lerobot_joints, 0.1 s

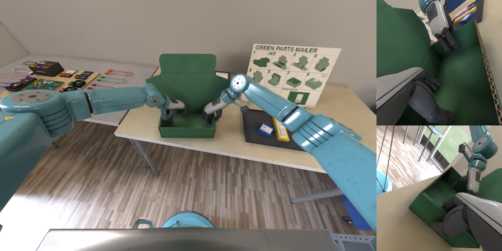R joints 71 25 -64 66 88 -74 -57, 562 -118 838, 0 -10 -100, 1 100 -10, 3, tips 16 38 123, 21 55 124, 4 56 123. L joints 88 24 -101 75 78 -35 8, 595 52 824, 1 0 -100, -66 75 0, 69, tips 15 -5 125, 21 -89 126, 4 -88 125. Torso joints 270. Base. Head 0 52. Camera 158 0 1318, 62 0 -79, 0 -100 0
{"right_j1.pos": 71.4, "right_j2.pos": 24.8, "right_j3.pos": -63.9, "right_j4.pos": 66.4, "right_j5.pos": 87.8, "right_j6.pos": -73.7, "right_j7.pos": -57.5, "right_grip.pos": 3, "right_thumb_x.pos": 16.2, "right_thumb_y.pos": 37.6, "right_thumb_z.pos": 123.1, "right_index_x.pos": 21.0, "right_index_y.pos": 55.5, "right_index_z.pos": 123.7, "right_middle_x.pos": 4.1, "right_middle_y.pos": 56.0, "right_middle_z.pos": 123.0, "left_j1.pos": 87.7, "left_j2.pos": 23.7, "left_j3.pos": -101.5, "left_j4.pos": 75.3, "left_j5.pos": 78.3, "left_j6.pos": -35.0, "left_j7.pos": 8.2, "left_grip.pos": 72, "left_thumb_x.pos": 14.9, "left_thumb_y.pos": -4.6, "left_thumb_z.pos": 124.6, "left_index_x.pos": 21.2, "left_index_y.pos": -89.2, "left_index_z.pos": 125.8, "left_middle_x.pos": 4.2, "left_middle_y.pos": -88.4, "left_middle_z.pos": 125.2, "t1.pos": 270.4, "forward.pos": 0.0, "left.pos": 0.0, "turn_left.pos": 0.0, "pan.pos": 0.1, "tilt.pos": 51.8}

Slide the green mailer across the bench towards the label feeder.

{"right_j1.pos": 71.3, "right_j2.pos": 24.6, "right_j3.pos": -64.0, "right_j4.pos": 66.1, "right_j5.pos": 87.6, "right_j6.pos": -73.6, "right_j7.pos": -57.5, "right_grip.pos": 0, "right_thumb_x.pos": 19.3, "right_thumb_y.pos": 70.5, "right_thumb_z.pos": 105.2, "right_index_x.pos": 19.4, "right_index_y.pos": 32.5, "right_index_z.pos": 111.7, "right_middle_x.pos": 4.5, "right_middle_y.pos": 46.4, "right_middle_z.pos": 118.2, "left_j1.pos": 87.7, "left_j2.pos": 23.8, "left_j3.pos": -101.5, "left_j4.pos": 75.2, "left_j5.pos": 78.5, "left_j6.pos": -35.0, "left_j7.pos": 7.9, "left_grip.pos": 72, "left_thumb_x.pos": 15.0, "left_thumb_y.pos": -5.6, "left_thumb_z.pos": 124.4, "left_index_x.pos": 21.1, "left_index_y.pos": -89.7, "left_index_z.pos": 125.8, "left_middle_x.pos": 4.2, "left_middle_y.pos": -88.7, "left_middle_z.pos": 125.2, "t1.pos": 270.2, "forward.pos": 21.1, "left.pos": -50.9, "turn_left.pos": 3.1, "pan.pos": 0.1, "tilt.pos": 51.8}
